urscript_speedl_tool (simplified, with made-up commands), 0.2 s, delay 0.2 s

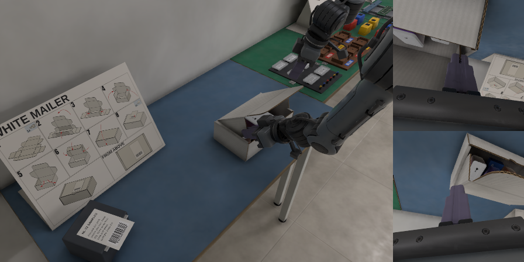R 315 555 865, -23 96 13, -30 6 -95, 0. L 156 658 699, -53 60 59, -70 8 -71, 2. Base. Camera 1563, 0 68 73, 100 0 0

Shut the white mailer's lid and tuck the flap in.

right: speedl(in_tool([-0.110, 0.051, 0.085, -0.16, 0.35, -0.56]), a=5)
right: rq_move(255)
left: speedl(in_tool([0.000, 0.000, 0.000, 0.00, 0.00, 0.00]), a=5)
left: rq_move(255)
set_base([0.000, 0.000, 0.00])
